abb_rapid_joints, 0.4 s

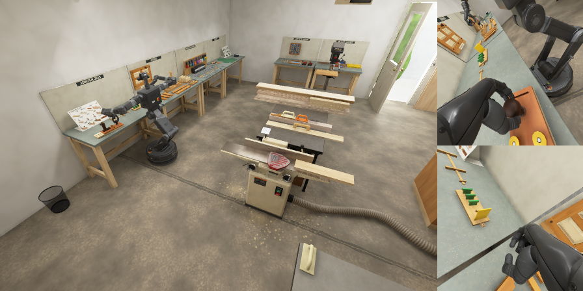R joints 70 105 -61 116 109 -59 -18, 340 -431 1067, 0 1 -100, 88 48 0, 6, tips 18 32 106, 18 62 108, 6 43 74, -10 40 66, -22 39 59. L joints 86 106 -97 103 126 -80 -97, 229 477 945, 0 0 -100, -6 100 0, 40, tips 17 -18 124, 23 -73 125, 6 -74 125, -10 -43 56, -22 -42 51. Torso joints 319. Base. Camera -2077 2028 2289, 35 -72 -59, -90 -43 -1
T_ROB_R: MoveAbsJ [70.0,104.7,-61.2,116.1,109.4,-59.4,-17.8], vmax, fine, tool0;
T_ROB_R: g_MoveTo 6.2;
T_ROB_R: Set_thumb [17.6,31.8,106.2];
T_ROB_R: Set_index [18.3,62.5,107.8];
T_ROB_R: Set_middle [6.4,43.3,74.1];
T_ROB_R: Set_ring [-9.7,40.3,66.0];
T_ROB_R: Set_little [-21.6,38.9,59.4];
T_ROB_L: MoveAbsJ [85.6,106.3,-96.5,102.7,126.3,-80.3,-97.1], vmax, fine, tool0;
T_ROB_L: g_MoveTo 40.3;
T_ROB_L: Set_thumb [16.6,-17.9,124.0];
T_ROB_L: Set_index [23.4,-72.7,125.2];
T_ROB_L: Set_middle [6.4,-73.8,124.9];
T_ROB_L: Set_ring [-10.0,-43.2,55.8];
T_ROB_L: Set_little [-21.8,-41.7,51.4];
Set_torso [319.1];
Set_base [0.0,0.0,0.0];

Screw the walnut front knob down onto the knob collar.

T_ROB_R: MoveAbsJ [70.0,104.5,-61.2,115.9,109.3,-59.4,-17.8], vmax, fine, tool0;
T_ROB_R: g_MoveTo 6.1;
T_ROB_R: Set_thumb [17.6,30.9,106.3];
T_ROB_R: Set_index [18.3,62.4,107.8];
T_ROB_R: Set_middle [6.4,43.4,74.3];
T_ROB_R: Set_ring [-9.8,40.4,65.7];
T_ROB_R: Set_little [-21.5,39.0,59.5];
T_ROB_L: MoveAbsJ [79.3,121.9,-95.9,118.8,117.9,-45.5,-52.6], vmax, fine, tool0;
T_ROB_L: g_MoveTo 38.5;
T_ROB_L: Set_thumb [18.0,-20.3,123.9];
T_ROB_L: Set_index [23.3,-72.8,125.2];
T_ROB_L: Set_middle [6.4,-73.7,124.9];
T_ROB_L: Set_ring [-10.1,-43.5,55.6];
T_ROB_L: Set_little [-21.4,-41.6,51.4];
